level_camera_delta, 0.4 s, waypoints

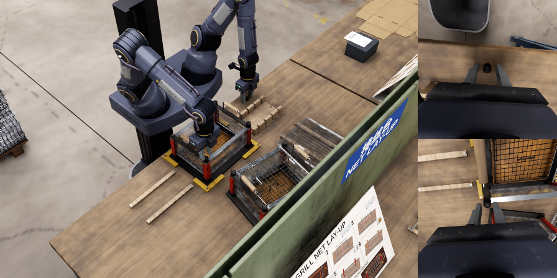R -58 1260 1049, -1 100 0, 70 1 71, 26. L 121 1416 1508, 0 100 0, 70 0 71, 40. Base. Camera 1430, -3 75 66, 100 4 0

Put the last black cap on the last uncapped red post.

R501501500500500500481 L499500500501500499462 B500500500
